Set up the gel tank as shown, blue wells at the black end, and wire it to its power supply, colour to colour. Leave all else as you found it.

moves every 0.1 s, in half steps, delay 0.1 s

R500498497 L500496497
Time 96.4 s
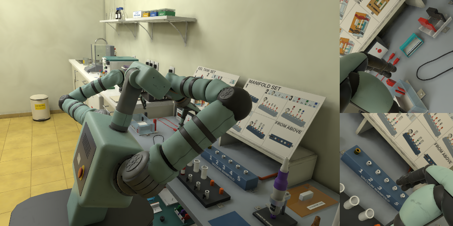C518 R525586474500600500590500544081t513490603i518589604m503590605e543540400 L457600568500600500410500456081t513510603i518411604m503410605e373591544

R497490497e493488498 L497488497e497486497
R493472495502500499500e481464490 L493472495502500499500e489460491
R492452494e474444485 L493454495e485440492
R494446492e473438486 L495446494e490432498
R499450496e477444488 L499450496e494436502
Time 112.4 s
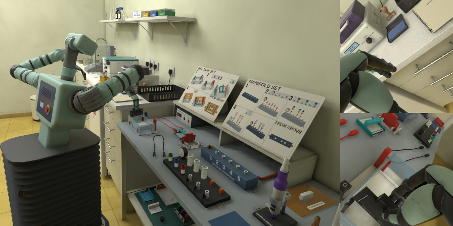C518 R449618625509599511551505414009t513528605i516549606m503549606e456552574 L337587680500600500427500432081t513510603i518411604m503410605e260570630

R504502499497500505500
R504500499498500507500
R503500497498500507500
R503500497497500505500
R503500500497500505500
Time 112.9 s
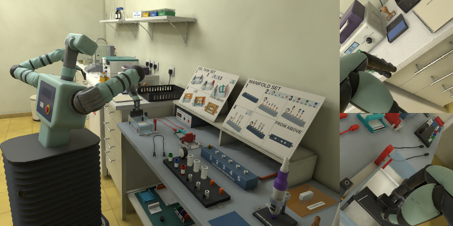C518 R450619625503600508551505414009t513528605i516549606m503549606e456554575 L337587680500600500427500432081t513510603i518411604m503410605e260570630

R503502500498500504500
R504504499500500503500
R504508499
R503512497
R503518497500500500500
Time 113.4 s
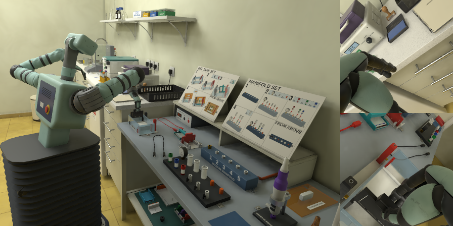C518 R451621626501600507551506414009t513528605i516549606m503549606e456555575 L337587680500600500427500432081t513510603i518411604m503410605e260570630

R502524499
R500530497
R499532496
R500530497
R500522497
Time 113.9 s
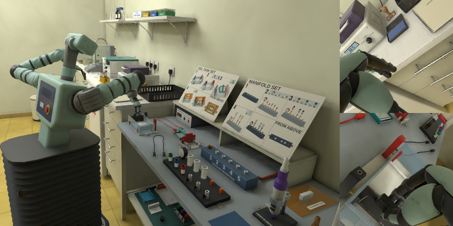C518 R451630626500600507551506414009t513528605i516549606m503549606e457560576 L337587680500600500427500432081t513510603i518411604m503410605e260570630

R500512497
R500504497
hold
Rt499504500i502498499m501500500
Rt499505499i503496498m502500499
Rt499505499i502497498m501499499
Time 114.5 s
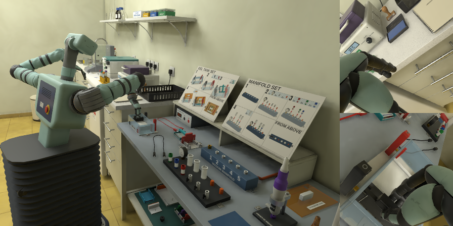C518 R451633626501600507551506414009t513527605i517549606m503549606e457563577 L337587680500600500427500432081t513510603i518411604m503410605e260570630

Rt500502499i499499500m500499500
Rt500500499i497500500m499500500
Rt500499499i498501500m499501500
Rt500499500i499501500m499502500
Rt501498500i499502500m499503500
Rt501495500i499507500m500505500
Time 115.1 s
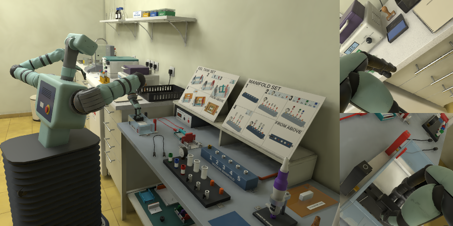C518 R451633626501600507551506414013t512525605i517551606m503551605e457563577 L337587680500600500427500432081t513510603i518411604m503410605e260570630

Rt500496500i500505500
Rt500499500i501503500
hold
hold
hold
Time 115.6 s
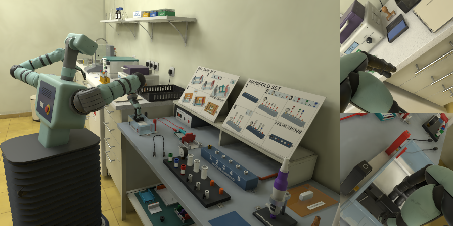C518 R451633626501600507551506414021t513522605i517556606m503556606e457563577 L337587680500600500427500432081t513510603i518411604m503410605e260570630

R500490497
R500482497
R503470495
R509460489497500500500
R523458478
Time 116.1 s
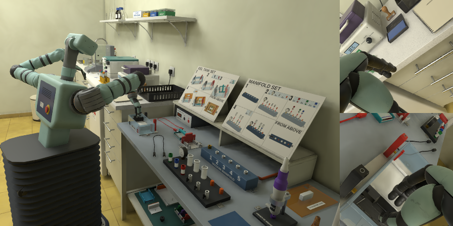C518 R452629626501600507551506414021t513523605i517556606m503556606e457561576 L337587680500600500427500432081t513510603i518411604m503410605e260570630

R538462468496500498500
R555472456493500498500e531482468
R570482446492502497500
R577488440490502495500
R579488438489502493500
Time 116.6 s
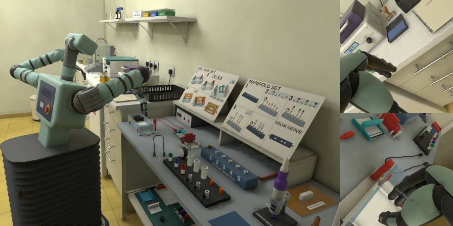C518 R464621616502600502551501414021t513523605i517556606m503556606e464553568 L337587680500600500427500432081t513510603i518411604m503410605e260570630

R579490438489500493500
R580492437490500495500
R582494436490502495500
R580496437489502496500
R580498437489500496500
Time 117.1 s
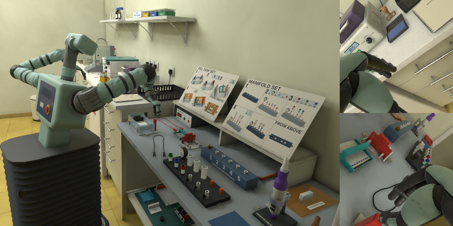C518 R489620597507599492549489414021t513523605i517556606m503556606e473548553 L337587680500600500427500432081t513510603i518411604m503410605e260570630

R580502437489500493500
R580504437489502493500e522510468
R580504437490500495500
R580504437490500495500
R579506438489500493500
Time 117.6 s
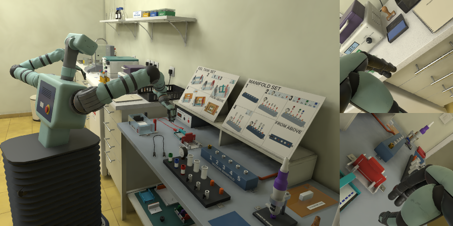C518 R511621580510598482548479415021t513523605i517556606m503556606e479549543 L337587680500600500427500432081t513510603i518411604m503410605e260570630

R577506440492500494500
R573508443492500494500
R558512454493500495500
R544516465495500497500
R529516478
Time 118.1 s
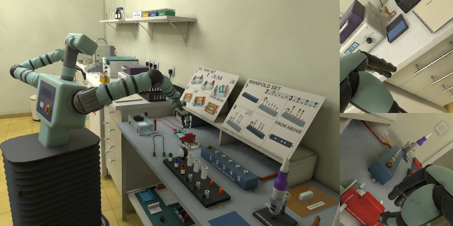C518 R530624565514596474547471417021t513523605i517556606m503556606e482553538 L337586680500600500427500432081t513510603i518411604m503410605e260570630

R514516488499500498500
R503508495
hold
hold
hold
